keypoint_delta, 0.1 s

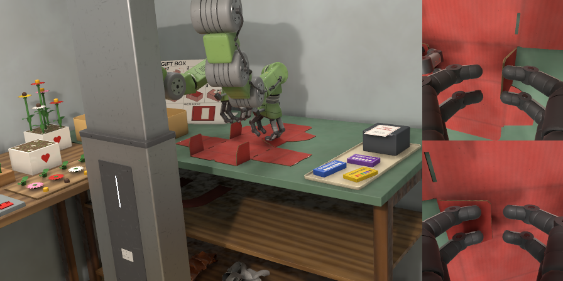R 151 605 1983, -18 97 16, -72 -24 66, 25, tips 18 -20 131, 18 20 131, -18 20 131, -18 -20 131. L 57 562 2071, 16 98 -15, -72 22 66, 22, tips 18 18 130, 18 -20 130, -18 -20 130, -18 18 129. Base. Camera 629, -3 29 96, 100 9 0

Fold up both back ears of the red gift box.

R497516502503501498497498503t500500499i500500500m500500500r500500499 L503505497496501501502498495t500505503i500500500m500500500r500506503 B500500500
